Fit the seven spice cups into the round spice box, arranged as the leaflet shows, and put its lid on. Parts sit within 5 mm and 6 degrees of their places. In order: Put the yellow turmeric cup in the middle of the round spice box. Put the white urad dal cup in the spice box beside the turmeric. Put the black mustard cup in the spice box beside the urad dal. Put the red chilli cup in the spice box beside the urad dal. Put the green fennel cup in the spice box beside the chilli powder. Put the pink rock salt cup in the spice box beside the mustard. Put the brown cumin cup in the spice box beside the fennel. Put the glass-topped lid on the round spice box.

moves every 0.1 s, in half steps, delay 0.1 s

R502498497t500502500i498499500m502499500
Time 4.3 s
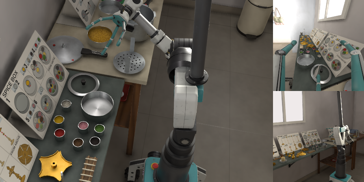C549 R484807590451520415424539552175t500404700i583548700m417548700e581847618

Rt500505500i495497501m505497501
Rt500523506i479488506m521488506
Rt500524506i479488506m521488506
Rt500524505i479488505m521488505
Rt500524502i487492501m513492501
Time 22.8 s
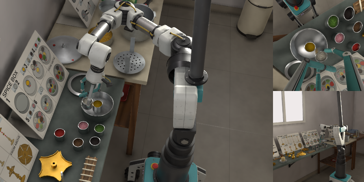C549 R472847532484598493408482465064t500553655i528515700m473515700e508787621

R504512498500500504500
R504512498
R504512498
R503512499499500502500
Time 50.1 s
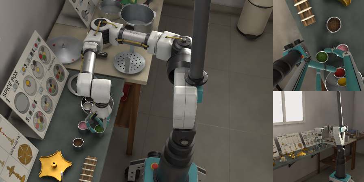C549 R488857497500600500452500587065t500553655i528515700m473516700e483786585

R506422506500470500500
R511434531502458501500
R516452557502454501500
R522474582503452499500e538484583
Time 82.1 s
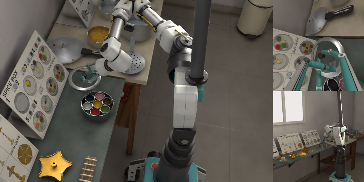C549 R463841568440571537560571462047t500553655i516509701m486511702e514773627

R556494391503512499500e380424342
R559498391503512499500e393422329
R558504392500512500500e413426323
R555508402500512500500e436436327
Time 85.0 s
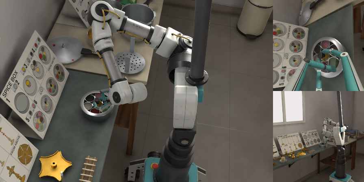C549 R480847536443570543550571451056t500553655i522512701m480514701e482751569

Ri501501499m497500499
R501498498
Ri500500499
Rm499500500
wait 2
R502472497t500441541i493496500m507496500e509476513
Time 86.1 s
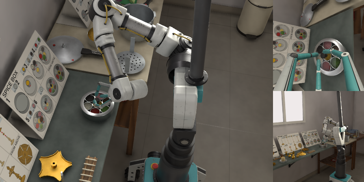C549 R481841535443570543550571451032t500486697i523513700m477513700e485743569

R537422467t500477502i515509500m485509500e548406469
R528452478t500485500i513507500m487507500e532444480
hold
R506492494
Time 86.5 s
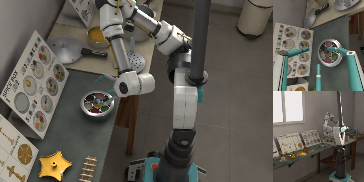C549 R487827530442570542550571451082t500452700i541524700m459524700e493726563

Ri501501500
hold
hold
hold
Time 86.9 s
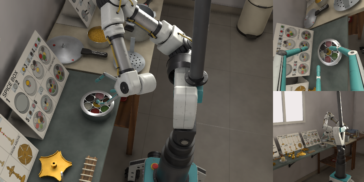C549 R487826530443570543550571451089t500449699i544525700m455525700e494725562

R501498498
hold
hold
hold
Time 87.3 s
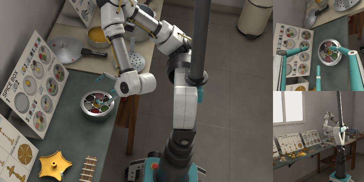C549 R487826530443570543550571451089t500449699i544526700m455525700e494725562

hold
hold
hold
hold
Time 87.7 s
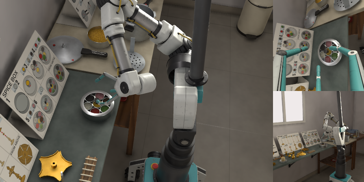C549 R487826530443570543550571451089t500449699i544526700m455525700e494725562

done
